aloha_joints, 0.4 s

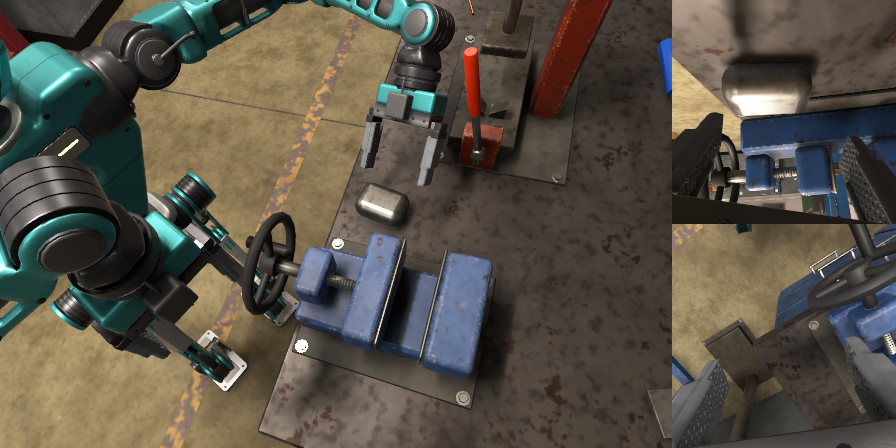R joints 117 10 -86 81 -64 102 -105, 410 10 242, 0 0 -100, 0 100 0, 94. L joints 18 82 -13 97 126 -74 -84, 423 357 85, 23 -70 -67, 97 12 21, 94. Torso joints 150. Camera 659 40 680, -37 28 -89, 77 63 -13
[0.309, 1.436, -0.233, 1.687, 2.207, -1.298, -1.462, 1.00, 2.049, 0.183, -1.496, 1.422, -1.121, 1.786, -1.834, 1.00, 0.150]

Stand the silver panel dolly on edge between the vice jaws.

[0.211, 1.418, -0.242, 1.534, 2.373, -1.377, -1.488, 1.00, 2.049, 0.183, -1.496, 1.423, -1.121, 1.786, -1.834, 1.00, 0.150]
